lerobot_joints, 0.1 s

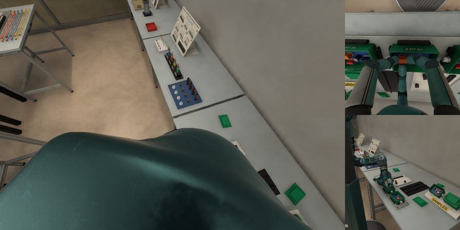R joints 76 -13 112 -37 -88 -88, 91 -279 59, 11 -20 -97, 97 25 5, 16, tips 0 -18 152, 17 10 152, -10 6 149. Torso joints 836. Base. Camera 85 26 859, 39 19 -90, 43 -90 0
{"j1.pos": 75.6, "j2.pos": -12.8, "j3.pos": 112.3, "j4.pos": -37.0, "j5.pos": -87.8, "j6.pos": -88.0, "grip.pos": 11, "thumb_x.pos": 0.0, "thumb_y.pos": -17.9, "thumb_z.pos": 152.2, "index_x.pos": 16.7, "index_y.pos": 9.6, "index_z.pos": 152.0, "middle_x.pos": -10.1, "middle_y.pos": 5.8, "middle_z.pos": 149.0, "t1.pos": 835.5, "forward.pos": 0.0, "left.pos": 0.0, "turn_left.pos": 0.0}

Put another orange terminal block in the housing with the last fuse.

{"j1.pos": 75.6, "j2.pos": -12.5, "j3.pos": 111.5, "j4.pos": -37.0, "j5.pos": -87.5, "j6.pos": -87.6, "grip.pos": 1, "thumb_x.pos": 0.0, "thumb_y.pos": -12.6, "thumb_z.pos": 150.1, "index_x.pos": 9.8, "index_y.pos": 5.7, "index_z.pos": 149.1, "middle_x.pos": -10.2, "middle_y.pos": 5.2, "middle_z.pos": 148.9, "t1.pos": 835.5, "forward.pos": -0.1, "left.pos": 0.0, "turn_left.pos": 0.0}
